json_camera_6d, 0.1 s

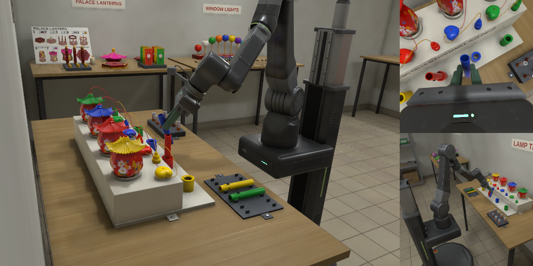R -102 -27 1059, -61 73 32, -2 -42 91, 18. Base. Camera 460, 5 -94 -34
{"arm": {"position": [-0.102, -0.027, 1.059], "rotation": [-0.792, -0.547, -0.272, -0.025, -0.417, 0.909], "gripper": 0.018}, "base": [0.000, 0.000, 0.000]}

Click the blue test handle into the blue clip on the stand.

{"arm": {"position": [-0.128, -0.047, 1.077], "rotation": [-0.657, -0.708, -0.259, 0.037, -0.373, 0.927], "gripper": 0.000}, "base": [0.000, 0.000, 0.000]}
